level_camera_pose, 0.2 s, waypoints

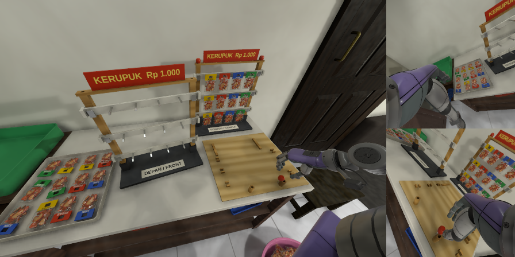R 367 454 278, -3 100 4, -63 -5 78, 32, tips 15 24 125, 21 71 125, 4 70 125, -13 70 122. L -426 133 -52, 0 100 0, 53 0 -85, 96, tips 15 12 123, 21 -106 124, 4 -106 125, -13 -107 122. Base. Head -32 40. Camera 1273, 0 64 77, 100 0 0
R592614319497600504437495578032t500500500i500500500m500500500r500500500 L393533237500600500553500415096t500500500i500500500m500500500r500500500 B500500500 E500500

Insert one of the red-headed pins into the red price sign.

R592615319497600504437495578032i500500501 L394533237
